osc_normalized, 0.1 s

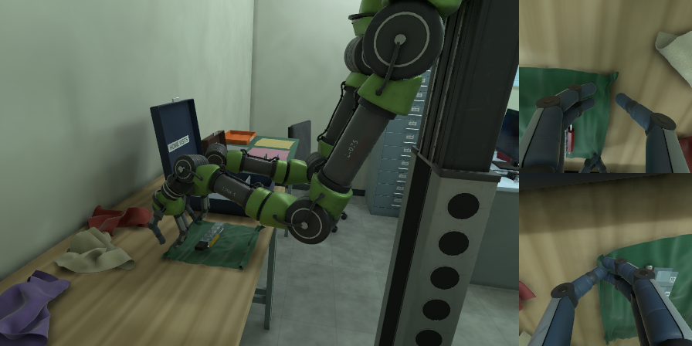R 592 -124 850, -1 0 -100, -100 0 1, 0, tips 0 -6 145, 12 3 147, -12 2 147. L 598 76 871, 0 0 -100, 100 0 0, 27, tips 0 23 145, 12 -22 146, -12 -22 146. Base. Camera 219 847 1356, 15 -94 -31, -98 -18 5

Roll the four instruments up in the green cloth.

[0.000, 0.000, 0.000, 0.000, 0.000, 0.000, 1.00, 0.000, 0.000, 0.000, 0.000, 0.000, 0.000, 0.000, 0.000, 0.000, -0.006, 0.000, -0.027, 0.000, 0.000, 0.000, 0.71, 0.000, 0.037, 0.019, 0.000, -0.025, 0.013, 0.000, -0.025, 0.012, 0.000, 0.000, 0.000]
